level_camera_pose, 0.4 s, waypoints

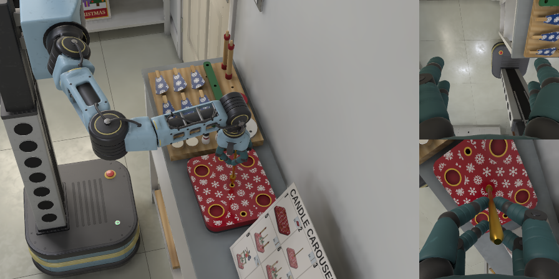R 113 1286 1045, 6 99 15, 97 -2 -24, 2, tips 19 -6 131, 19 12 132, -19 5 131, -19 -6 131. L -112 1155 1722, 0 100 0, 23 0 -97, 112, tips 19 66 131, 19 -66 131, -19 -66 131, -19 66 131. Base. Camera 1475, 3 76 65, 100 -4 0
R528821511506599515597498476002t500500500i500500500m500500500r500500500 L472789680500600500523500403112t500500500i500500500m500500500r500500500 B500500500

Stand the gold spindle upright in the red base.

R528824511506599516597498475000t500511495i500482492m500485492r500514493 L472789681500600500523500403112
